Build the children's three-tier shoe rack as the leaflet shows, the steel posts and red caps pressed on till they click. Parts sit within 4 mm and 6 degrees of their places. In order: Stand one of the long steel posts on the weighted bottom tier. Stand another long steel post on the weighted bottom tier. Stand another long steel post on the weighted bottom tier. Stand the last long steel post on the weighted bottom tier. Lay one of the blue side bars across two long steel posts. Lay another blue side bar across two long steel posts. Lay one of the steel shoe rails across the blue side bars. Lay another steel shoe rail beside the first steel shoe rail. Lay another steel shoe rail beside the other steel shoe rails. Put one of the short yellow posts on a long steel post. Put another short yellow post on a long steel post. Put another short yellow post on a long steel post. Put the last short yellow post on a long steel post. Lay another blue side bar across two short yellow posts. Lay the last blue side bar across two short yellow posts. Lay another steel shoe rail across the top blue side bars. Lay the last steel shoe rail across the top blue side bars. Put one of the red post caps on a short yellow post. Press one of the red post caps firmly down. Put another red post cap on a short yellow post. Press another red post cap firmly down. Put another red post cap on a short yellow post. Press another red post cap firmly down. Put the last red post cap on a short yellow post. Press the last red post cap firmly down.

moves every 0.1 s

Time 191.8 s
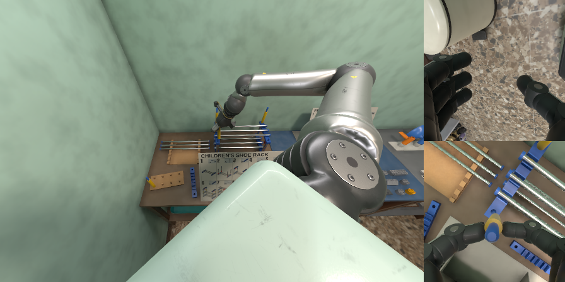C552 R513638384477593529576498565014t500483629i523596635m500514630r477598633e597548343 L481770133502591458526540588050t500534645i523467647m500467647r477467647e455633178 E459552

hold
hold
R499498497
hold
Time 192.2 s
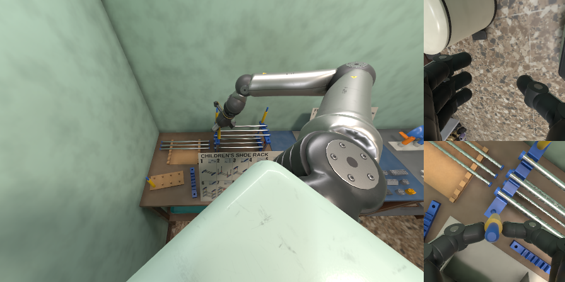C552 R513638384477593529576498565014t500483629i523596635m500514630r477598633e597548343 L481770133502591458526540588050t500534645i523467647m500467647r477467647e455633177 E459552

hold
hold
R499500499
R498501500
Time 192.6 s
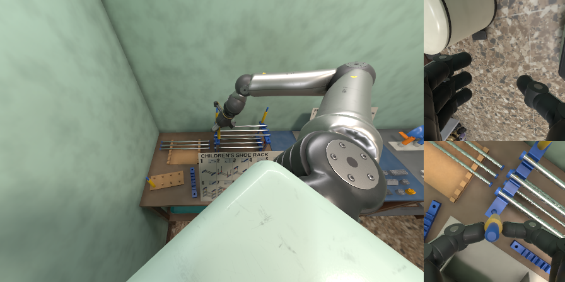C552 R513638384477593529576498565014t500483629i523596635m500514630r477598633e596548343 L481770133502591458526540588050t500534645i523467647m500467647r477467647e455633178 E459552

R497503500
R497503500
R497503501
R497504501
